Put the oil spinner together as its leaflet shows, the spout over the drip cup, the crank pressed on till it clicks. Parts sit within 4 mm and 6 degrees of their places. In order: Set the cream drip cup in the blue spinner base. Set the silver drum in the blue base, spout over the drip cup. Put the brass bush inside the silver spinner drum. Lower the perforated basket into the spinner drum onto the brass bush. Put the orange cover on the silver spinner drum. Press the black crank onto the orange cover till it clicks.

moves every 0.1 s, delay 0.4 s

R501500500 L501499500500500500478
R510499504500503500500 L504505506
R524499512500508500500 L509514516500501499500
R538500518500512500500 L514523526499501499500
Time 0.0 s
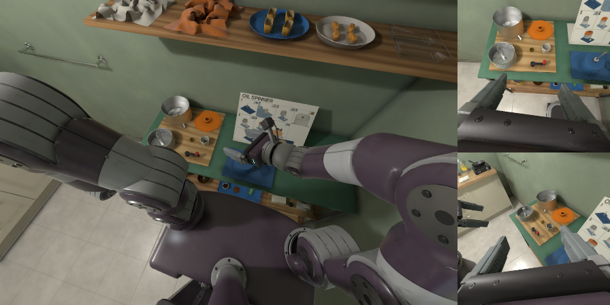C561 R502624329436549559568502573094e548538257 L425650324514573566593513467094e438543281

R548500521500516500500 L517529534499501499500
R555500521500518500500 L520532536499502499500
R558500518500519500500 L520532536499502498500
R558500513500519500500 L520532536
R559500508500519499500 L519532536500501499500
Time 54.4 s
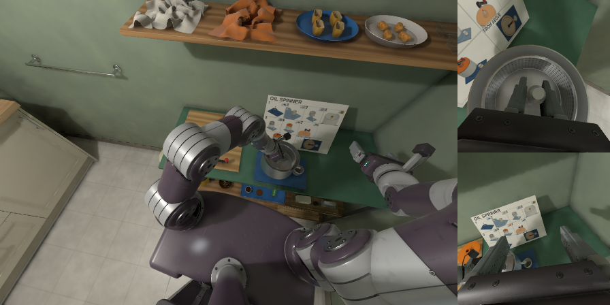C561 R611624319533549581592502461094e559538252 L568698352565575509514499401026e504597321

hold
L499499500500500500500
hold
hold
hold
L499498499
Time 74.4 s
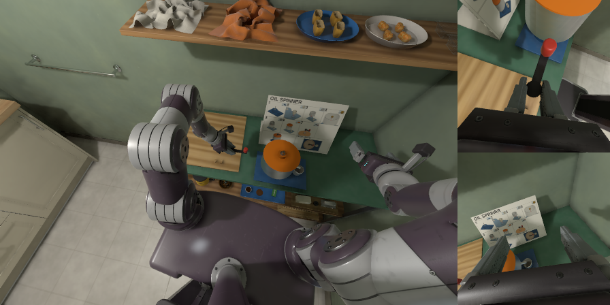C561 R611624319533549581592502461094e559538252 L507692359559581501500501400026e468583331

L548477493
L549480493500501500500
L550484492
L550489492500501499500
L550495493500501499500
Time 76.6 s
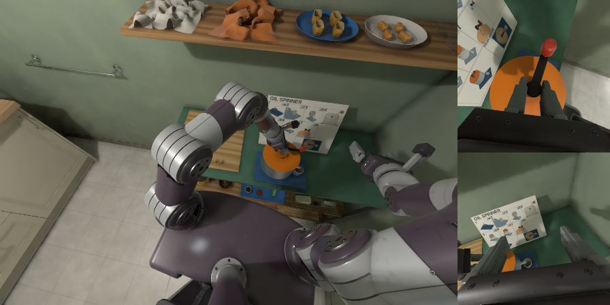C561 R611624319533549581592502461094e559538252 L565676351559581499497501400026e501577321

L498504500
L498505500
L498505499
L499504499
L499504499
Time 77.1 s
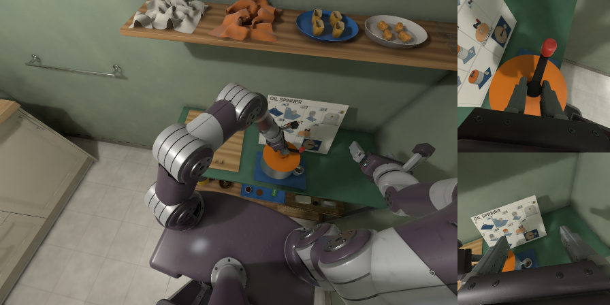C561 R611624319533549581592502461094e559538252 L565678351559581498496500400026e501578321

L499504499
L499504500
L499504499
L499505499
L499505499
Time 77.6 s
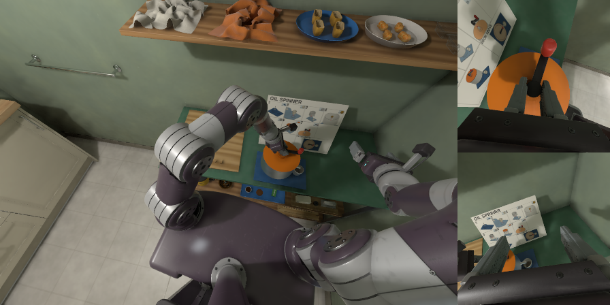C561 R611624319533549581592502461094e559538252 L565681351559581498496500400026e501581322

L498505499
L498507499
L498510499
L499512499
L499514499
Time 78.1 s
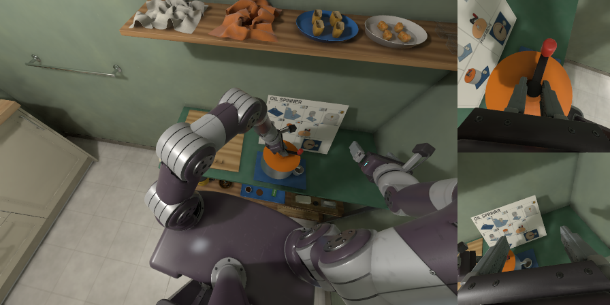C561 R611624319533549581592502461094e559538252 L565683352560580498496501400026e502583323

L499516499
L500500501500500500500
L500498501500500501500
L501498501
hold
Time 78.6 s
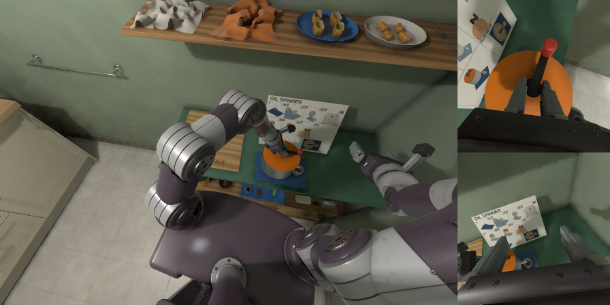C561 R611623320533549581592502461094e560538253 L565684352561579498496501400027e502584324

hold
hold
L499497499500500501500
L499496499
L498495499
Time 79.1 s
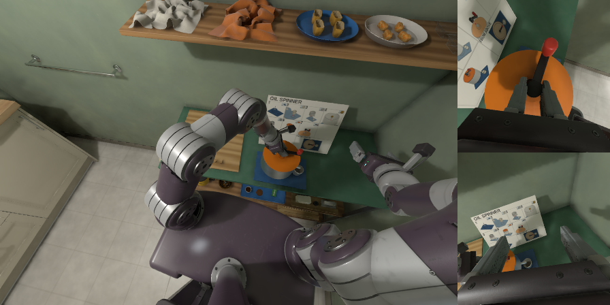C561 R611624319533549581592502461094e559538252 L565684352560580498496500400026e502583323

L498495499
hold
hold
hold
L498500499
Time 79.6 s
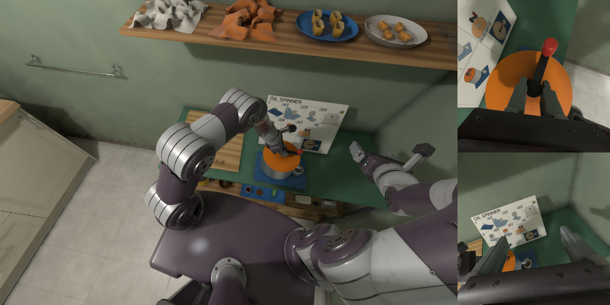C561 R611624319533549581592502461094e559538252 L565683351559581498496500400026e502582322

L498502499
hold
L498500499500500500517
hold
hold
hold
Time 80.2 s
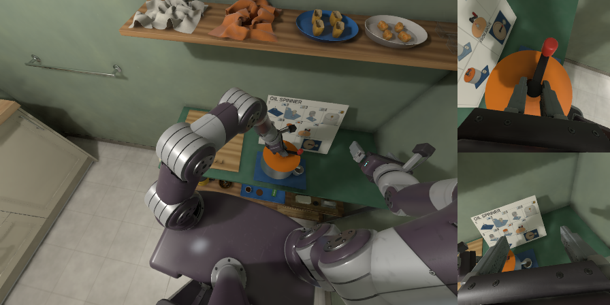C561 R611624319533549581592502461094e559538252 L565684351559581498496500400026e502583322

L499498499
L500487499
L499476499500500500536
L493469495
L487466490
